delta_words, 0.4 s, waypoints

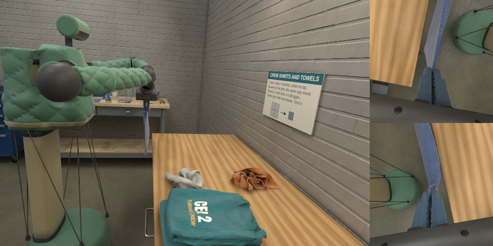R -202 239 1236, -8 86 50, 99 0 15, 4. L -265 252 1633, 1 100 -9, -99 0 -15, 2. Base. Camera 1387, 2 24 97, 100 -7 0

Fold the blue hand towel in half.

R right 11 down 34 near 5 tipleft 2 open 2 L right 11 down 35 away 5 tipleft 2 close 2
